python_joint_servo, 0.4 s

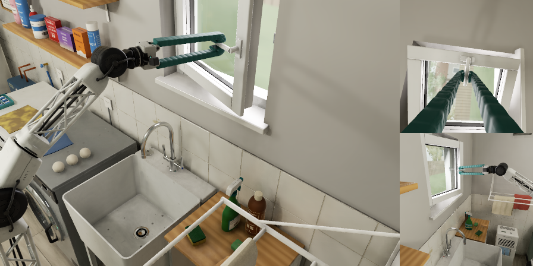R joints 4 -1 61 -15 36 103, 907 -126 836, 97 -23 -8, -8 2 -100, 14. Torso joints 98. Camera -10 -897 1300, 59 55 -59, 68 -73 0
arm.servo_j([0.074, -0.021, 1.058, -0.266, 0.631, 1.803])
arm.gripper.move(0.014)
torso.move(0.098)

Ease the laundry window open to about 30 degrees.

arm.servo_j([-0.096, -0.080, 1.111, -0.667, 0.751, 2.140])
arm.gripper.move(0.000)
